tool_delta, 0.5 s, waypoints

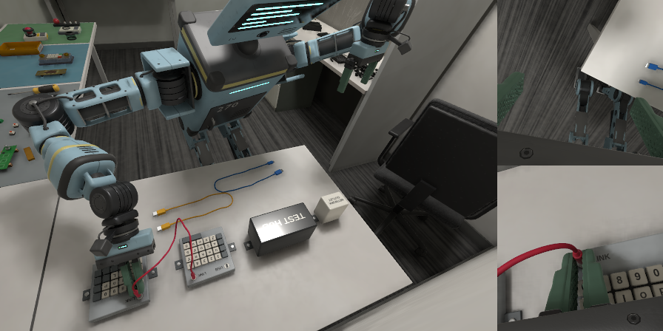R -210 581 151, 25 71 -66, -94 1 -34, 7. L 356 317 677, 0 100 0, -81 0 -58, 110. Base. Camera 628, 6 73 69, 100 -8 0

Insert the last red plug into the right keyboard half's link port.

R496500504500498500493 L500500500 B500500500
